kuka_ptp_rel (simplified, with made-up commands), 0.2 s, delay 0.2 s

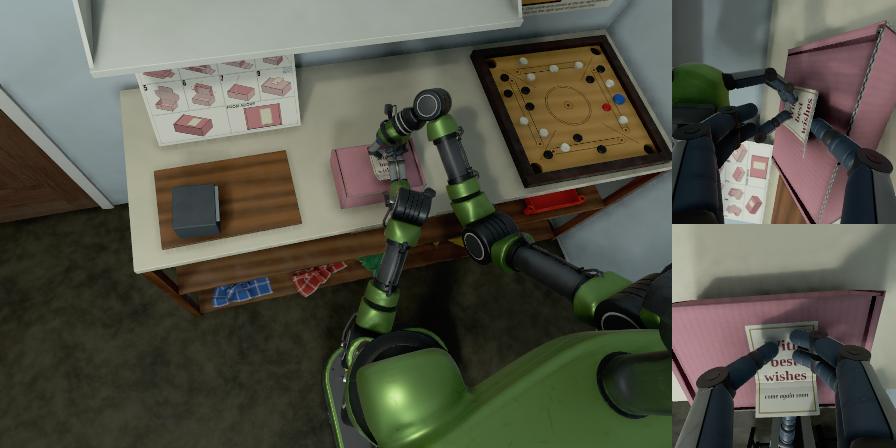R joints -12 38 76 39 -99 113, 666 -24 852, 4 0 -100, 0 -100 0, 12, tips 0 -14 143, 12 14 145, -12 16 144. L joints -30 9 117 -2 -99 22, 593 -20 889, 89 -19 -42, -44 -6 -90, 55, tips 0 37 145, 12 -35 146, -12 -36 146. Torso joints 505. Base. Camera 110 354 1900, 34 -17 -93, -24 -97 9

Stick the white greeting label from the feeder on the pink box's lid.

R: PTP_REL {A1 0.02, A2 -0.10, A3 0.19, A4 0.02, A5 -0.08, A6 0.04}
R: GRIP(20.8)
R: SET_thumb({thumb_x 0.0, thumb_y -1.3, thumb_z 0.2})
R: SET_index({index_x 0.0, index_y 1.1, index_z 0.1})
R: SET_middle({middle_x 0.0, middle_y 1.2, middle_z -0.1})
L: GRIP(55.3)
